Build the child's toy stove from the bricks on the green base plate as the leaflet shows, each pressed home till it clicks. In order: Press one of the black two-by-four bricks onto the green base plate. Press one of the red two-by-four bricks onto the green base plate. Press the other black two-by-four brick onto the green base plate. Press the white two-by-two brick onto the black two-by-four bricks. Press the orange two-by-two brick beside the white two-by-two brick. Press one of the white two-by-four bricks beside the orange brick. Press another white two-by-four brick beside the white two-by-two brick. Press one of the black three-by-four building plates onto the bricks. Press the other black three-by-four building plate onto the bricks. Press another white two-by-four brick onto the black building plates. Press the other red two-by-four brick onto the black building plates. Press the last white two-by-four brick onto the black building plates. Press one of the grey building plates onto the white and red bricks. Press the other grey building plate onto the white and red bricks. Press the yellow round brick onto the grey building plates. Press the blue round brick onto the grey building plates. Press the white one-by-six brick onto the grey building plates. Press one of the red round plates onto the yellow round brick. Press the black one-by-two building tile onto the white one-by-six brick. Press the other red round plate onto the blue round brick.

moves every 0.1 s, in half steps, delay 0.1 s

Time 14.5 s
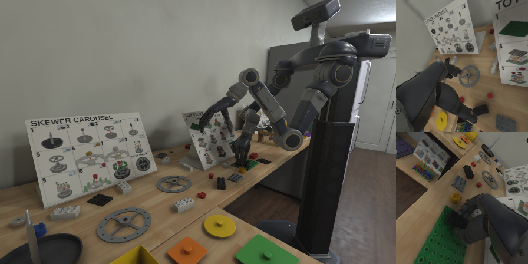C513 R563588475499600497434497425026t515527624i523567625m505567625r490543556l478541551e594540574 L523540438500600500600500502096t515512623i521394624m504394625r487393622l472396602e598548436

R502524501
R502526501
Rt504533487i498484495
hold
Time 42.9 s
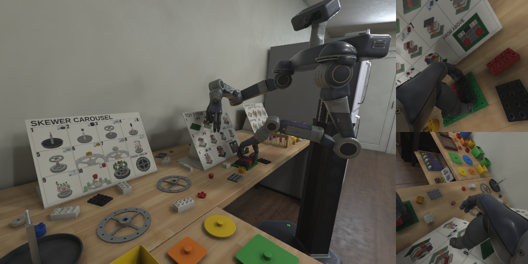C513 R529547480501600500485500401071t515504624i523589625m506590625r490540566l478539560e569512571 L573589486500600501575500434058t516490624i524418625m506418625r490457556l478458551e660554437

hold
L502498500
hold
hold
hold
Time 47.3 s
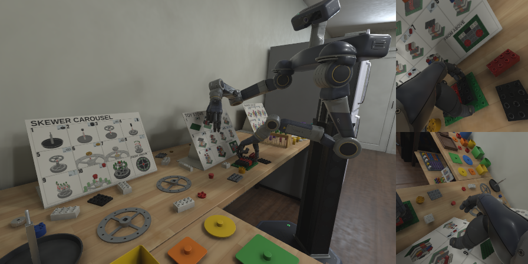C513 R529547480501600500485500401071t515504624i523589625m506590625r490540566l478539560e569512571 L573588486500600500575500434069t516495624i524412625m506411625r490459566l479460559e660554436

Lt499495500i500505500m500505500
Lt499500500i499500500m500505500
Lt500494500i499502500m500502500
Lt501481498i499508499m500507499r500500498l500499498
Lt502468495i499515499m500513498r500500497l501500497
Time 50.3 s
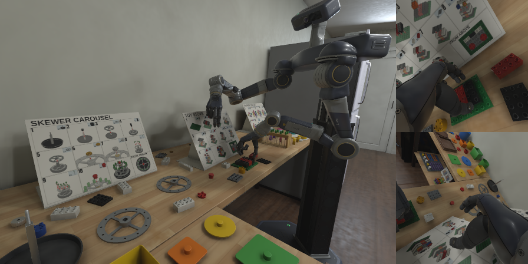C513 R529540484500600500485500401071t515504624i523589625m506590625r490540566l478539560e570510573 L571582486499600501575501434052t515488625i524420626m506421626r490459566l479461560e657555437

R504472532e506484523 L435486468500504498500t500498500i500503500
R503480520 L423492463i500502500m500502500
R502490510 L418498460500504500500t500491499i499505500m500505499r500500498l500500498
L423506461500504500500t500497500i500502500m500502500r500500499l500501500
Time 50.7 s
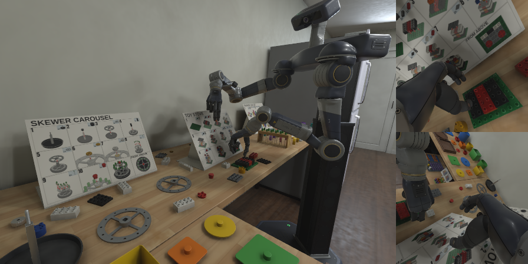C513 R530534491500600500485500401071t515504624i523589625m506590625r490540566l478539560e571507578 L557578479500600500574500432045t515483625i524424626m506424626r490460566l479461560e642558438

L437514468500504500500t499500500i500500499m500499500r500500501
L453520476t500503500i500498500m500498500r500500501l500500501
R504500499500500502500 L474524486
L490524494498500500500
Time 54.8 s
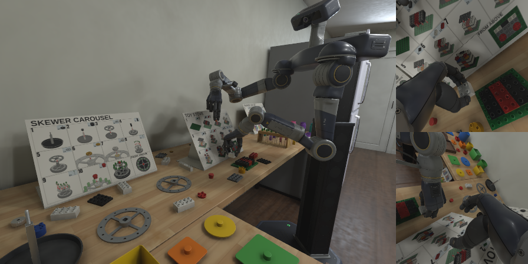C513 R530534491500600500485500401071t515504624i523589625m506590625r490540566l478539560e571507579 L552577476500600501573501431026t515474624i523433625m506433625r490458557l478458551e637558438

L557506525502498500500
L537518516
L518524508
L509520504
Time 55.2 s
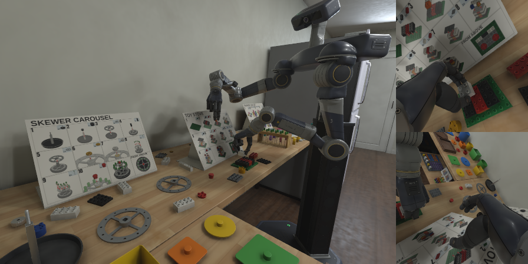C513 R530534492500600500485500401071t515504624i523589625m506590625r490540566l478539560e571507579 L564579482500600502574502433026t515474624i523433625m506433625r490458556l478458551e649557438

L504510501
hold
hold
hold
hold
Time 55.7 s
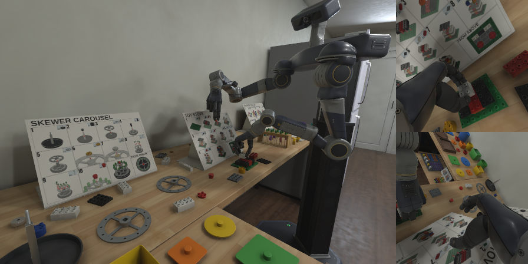C513 R530534491500600500485500401071t515504624i523589625m506590625r490540566l478539560e571507579 L565581483500600502574501433026t515474624i523433625m506433625r490458556l478458551e651557438

L500504500
L498508500498498500500
L500508500
L502504501500500500500
L502504500
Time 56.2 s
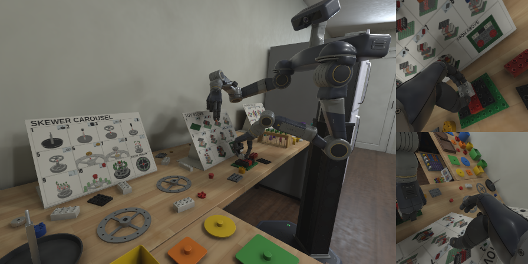C513 R530534491500600500485500401071t515504624i523589625m506590625r490540566l478539560e571507579 L565583483500600501574501433026t515474624i523433625m506433625r490458556l478458551e651557438

L502504500
L502506500
L502512500
L502516500
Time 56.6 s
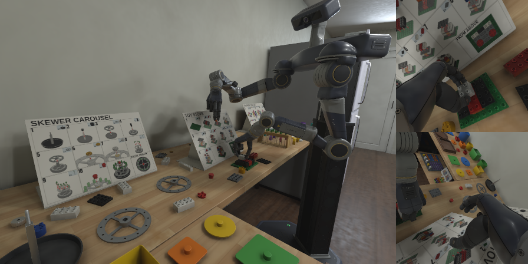C513 R530534491500600500485500401071t515504624i523589625m506590625r490540566l478539560e571507579 L565584483500600501574501433026t515474624i523433625m506433625r490458556l478458551e651557438

L502518500
hold
hold
L502506500
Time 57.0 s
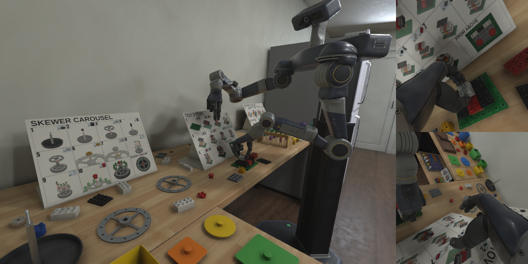C513 R530534491500600500485500401071t515504624i523589625m506590625r490540566l478539560e571507578 L565584483499600502574502433026t515474624i523433625m506433625r490458556l478458551e652557438

L502500500500498500500t502476492i499513496m500511496
Lt500492498i500504499m500504499
Lt500501500i500499500m500499500
Lt500502500i499498500m500498500
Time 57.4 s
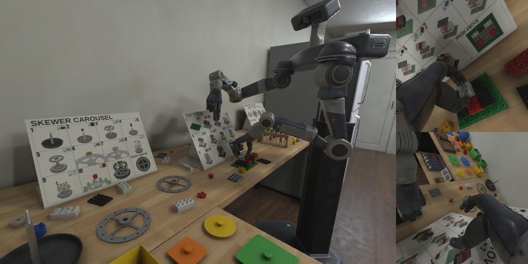C513 R530534491500600500485500401071t515504624i523589625m506590625r490540566l478539560e571507578 L564584483499600502575502434027t515475624i524433625m506433625r490458556l478458551e652557438

Lt500503500i499497500m500497500
L502500500t500503500i500496500m500496500
Lt500504500i500495500m500495500r500500503l500502504
Li501497500m500497500r500501504l500501503
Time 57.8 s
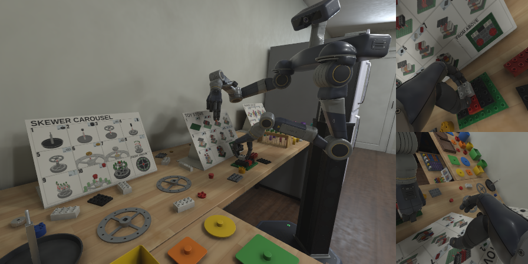C513 R530534491500600500485500401071t515504624i523589625m506590625r490540566l478539560e571507579 L565585483499600502575501434035t515478624i523429626m506429625r490458556l478458551e652557438

R502496501t500504500i500496500m500496500 L502496500t500501500r500502507l501502506
R502484508500496500500t500512500i500488500m500488500 L502482500r500500504l501500503
R498470519500492502500i500488500m500488500 L500468498r500500504l500500503
R495462540500484502500t500505500i500495500m500493500 L494464491500496500500r500500502l500500502
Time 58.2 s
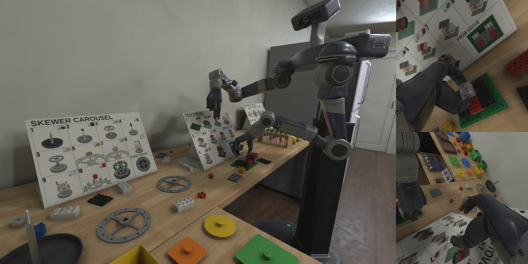C513 R530532493500600500487500401057t515511625i523582625m506582626r490540566l478539560e571506579 L565582483499600502575502434039t515480624i524427626m506427625r490459563l478460557e651557438

R491458564501476504500t501507499i500497500m500496499l501500499 L487468480500490500500r500500502
R487458581499472506500t500501500i500498500m500497500l501500500 L474478461500480500500r500500502
R485464592499470506500t500503500i500497500e511476530 L460488444498472500500l501500501
R482474595500474508500t500508499i500495499m500495499r500500499l500500499 L451494432498468499500r500501501
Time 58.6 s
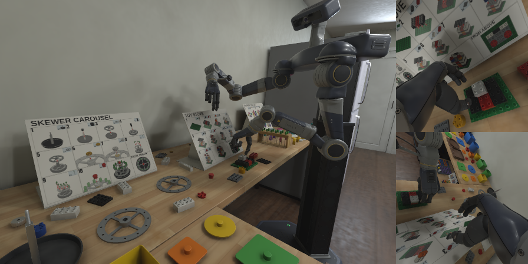C513 R527523508496600500506500400045t515517624i523577625m506576625r490540566l479539559e572503583 L560576476499600501582502443038t515480624i524427626m506427625r490459565l478460558e648557438

R475484594500480508500t500502500i500499500m500499500r500500501l500500501 L444500423500466498500
R473494593500486508500m500501500 L441502417500464500500
R473502595500488510500r500500501l500500501e519494526 L440500414498464500500
R478512596498488511500e521498526 L440500414498464500500
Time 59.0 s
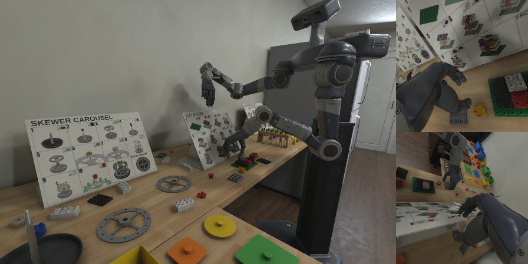C513 R520520529489599498520500402041t515519624i523575625m506575625r490540566l479539560e576501590 L547576459500600501594500466038t515480624i524427626m506427625r490460566l479460559e641558439

R485520592498486511500e522502523 L441500416498464500500
R496530579498482509500e519508518 L444500421498466500500
R505540565499478506500e515514511 L450500428500470500500
R512558549499478506500e514524507 L462500445500478500500
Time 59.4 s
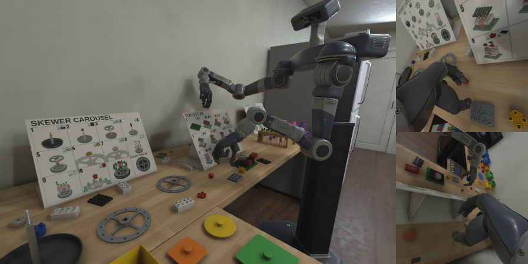C513 R517526549482598494532500405042t515519624i523575625m506576625r490540566l479539560e582501596 L534576441501600500600499492038t515480624i524427626m506427625r490460566l479460559e630558438

R513576538499480504500e517530504 L477500464498484500500
R513588528500484502500e514534499 L490500484
R511594520500488502500e513538495
R509598512500490502500e512538491
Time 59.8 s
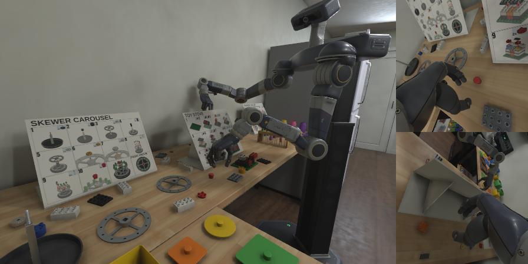C513 R519544557481598491545500411042t515519624i523575625m506576625r490540566l479539560e586508597 L529577434501600500600499502038t515480624i524427626m506427625r490460566l479460559e625557437

R506598509500492502500
R505598505
R504598501500498500500
R504590501500498500500
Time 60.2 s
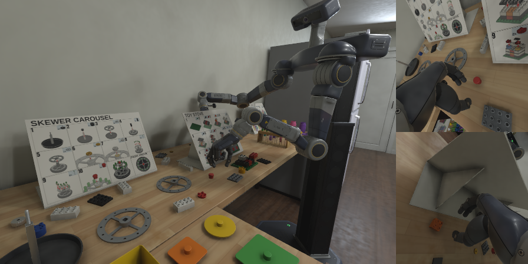C513 R520567559481598489550500413042t515519624i523575625m506576625r490540566l479539560e589517594 L529577434501600499600499502038t515480624i524427626m506427625r490460566l479460559e625558437

R504580501e496518482
R502560500
R502538500
R502516500
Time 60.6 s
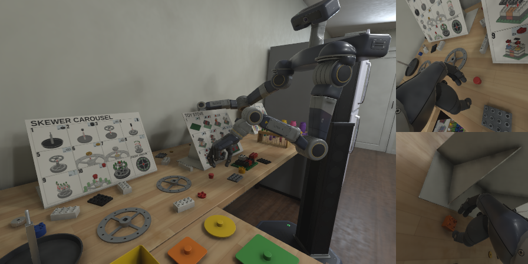C513 R521583559481598489550500414042t515519624i523575625m506576625r490540566l479539560e588522590 L529577434501600499600499502038t515480624i524427626m506427625r490460566l479460559e625557437

R501502498
hold
hold
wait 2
R503506497500498500500
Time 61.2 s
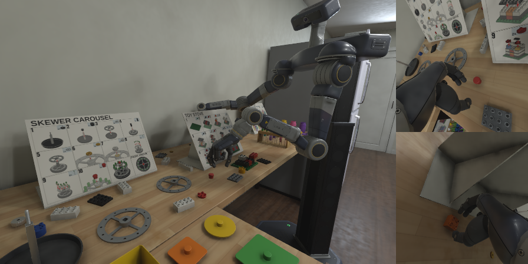C513 R520584559481598489550500414042t515519624i523575625m506576625r490540566l479539560e588523589 L529577434501600499600499502038t515480624i524427626m506427625r490460566l479460559e625557437

R503512497
R503518497
R504522499500500502500
R502520500
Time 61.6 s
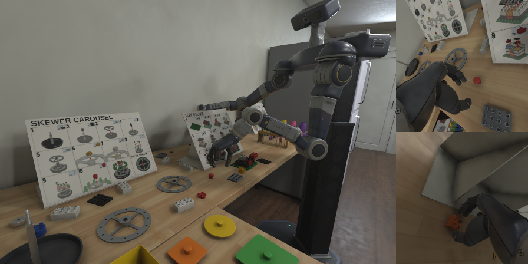C513 R521588558481597489551500414042t515519624i523575625m506576625r490540566l479539560e588523588 L529577434501600499600499502038t515480624i524427626m506427625r490460566l479460559e625557437

R502516500
R502508500
hold
hold
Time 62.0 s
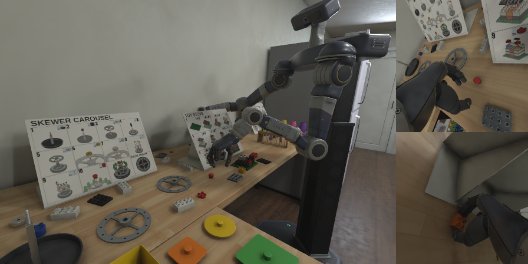C513 R521591559480597489551500414042t515519624i523575625m506576625r490540566l479539560e588525587 L529577434501600499600499502038t515480624i524427626m506427625r490460566l479460559e625557437

Rt500504500i500496500m500496500
Rt500505500i500495500m500495500
Rt500505500i500495500m500495500
Rt500504500i500495500m500495500
Rt500504500i500495500m500495500
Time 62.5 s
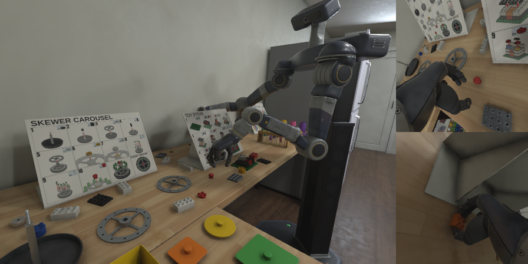C513 R521591559480597489551501414032t515523624i523570625m506571625r490540566l479539560e588525587 L529577434501600499600499502038t515480624i524427626m506427625r490460566l479460559e625557437

Rt500504500i500495500m500495500
Rt500505499i500497499m500498499
Rt501517495i499492497m500493497r500500497l500500498
Rt503529490i498487496m500488495l501500497
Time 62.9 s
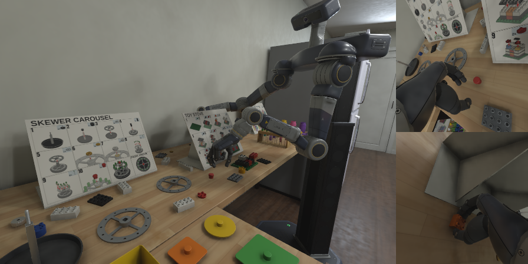C513 R521591559480597489551501414029t515524625i524567625m506568625r490540566l478539560e588525587 L529577434501600499600499502038t515480624i524427626m506427625r490460566l479460559e625557437

Rt504532488i498485495m499486494r500500497
Ri498483495m499485494r500500497l501501497
Rm499484494r500500497
Rt503530489r500500497l500500498
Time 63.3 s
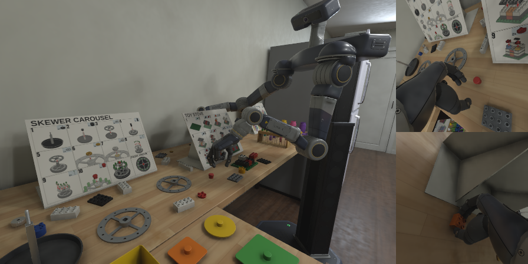C513 R521591559480597489551501414026t515527624i523567625m506567625r490540562l479540556e588525587 L529577434501600499600499502038t515480624i524427626m506427625r490460566l479460559e625557437

Rr500500497l500500498
hold
R502496500t503531488r500501497l500501498
R502480500
R502460500r500501498l500501498
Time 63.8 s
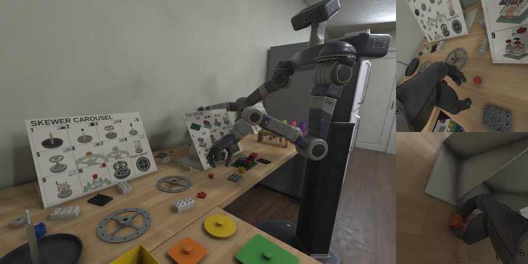C513 R521590559480597489551500414026t515526624i523567625m506567625r490540558l478541553e588525587 L529577434501600499600499502038t515480624i524427626m506427625r490460566l479460559e625557437

R504434499500502500500
R504412499500504500500e505476528
R505400497500504500500r500501499l500501499e503470530
R507394496500506498500e502470524
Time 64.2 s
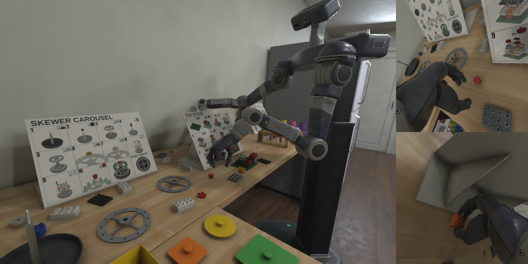C513 R521574559480597489549501413026t515526624i523567625m506567625r490541557l478541552e590521592 L529577434501600499600499502038t515480624i524427626m506427625r490460566l479460559e625558437

R507392496500508498500e503468522
R509392494500510500500r499502499e501468520
R512394489500512500500e500470518
R515396484500512500500e497468515
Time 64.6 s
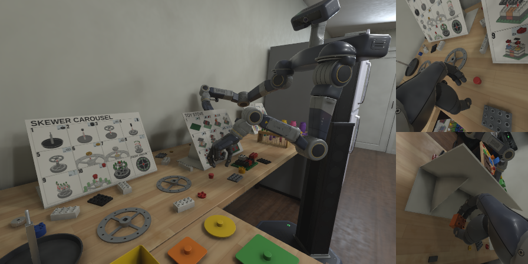C513 R522550558479597491543501410026t515526624i523567625m506567625r490543556l478542551e591515598 L529577434501600499600499502038t515480624i524427626m506427625r490460566l479460559e625558437

R518396479498514500500e497470513
R524400472498516499500e497470513
R529414460500516498500
R535432448500518500500
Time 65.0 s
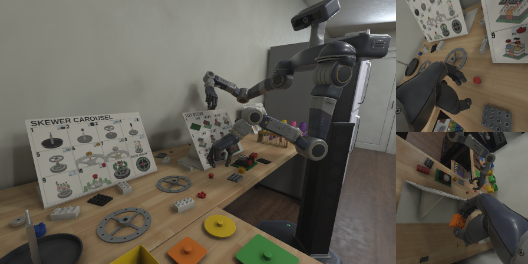C513 R527528553479597493533500406026t515526624i523567625m506567625r489543556l478542551e591508601 L529577434501600499600499502038t515480624i524427626m506427625r490460566l479460559e625558437

R540454435500520500500
R548474425500522500500
R552496416498524500500e508516498
R553514411498526499500e507520496
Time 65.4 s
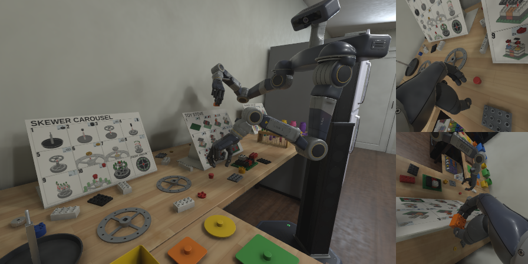C513 R536519538477597497517501401026t515526624i523567625m506567625r489543556l478542551e592508602 L529577434501600499600499502038t515480624i524427626m506427625r490460566l479460559e625558437

R553528411498526499500e504524491
R553538411498528500500
R552544416500530500500
R550548416500530500500
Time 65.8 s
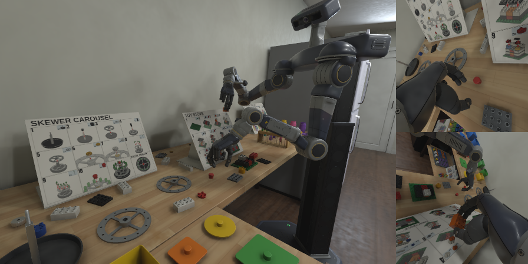C513 R547526518478597501496500400026t515526624i523567625m506567625r489543556l478542551e593513600 L529577434501600499600499502038t515480624i524427626m506427625r490460566l479460559e625558437

R550550418500532500500
R549554420498534499500
R547558423498536500500
R545560423500536500500
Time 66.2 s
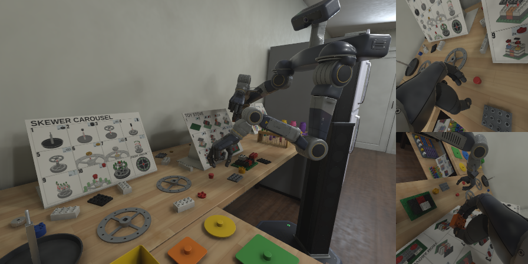C513 R558539500479598507471500404026t515526624i523567625m506567625r489543556l478542551e588519593 L529577434501600499600499502038t515480624i524427626m506427625r490460566l479460559e625558437

R544564428498536500500
R541572432499534502500e484546424
R537578442500532502500e495546429
R531584449500528500500e512548438 L502498500
